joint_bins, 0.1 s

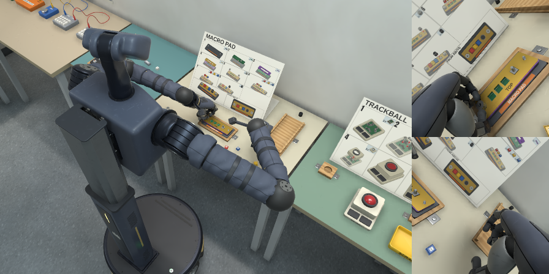R joints 22 76 -43 127 43 -53 43, 443 -296 72, 0 0 -100, 97 22 0, 32, tips 15 14 108, 16 79 109, 6 43 74, -10 40 66, -21 39 59. L joints 56 21 -88 110 21 -78 73, 452 -29 19, 0 0 -100, -95 31 0, 9, tips 17 -30 106, 18 -64 108, 6 -43 74, -10 -40 65, -21 -39 59. Torso joints 698. Base. Camera -413 -671 1236, 50 37 -78, 59 -80 -1

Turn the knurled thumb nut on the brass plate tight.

128 128 128 128 128 128 128 84 128 128 128 128 128 128 128 128 128 128 128 128 128 128 128 123 118 132 122 122 105 150 22 128 128 128 128 128 128 128 128 128 128 128 128 128 128 128 128 128 128 128
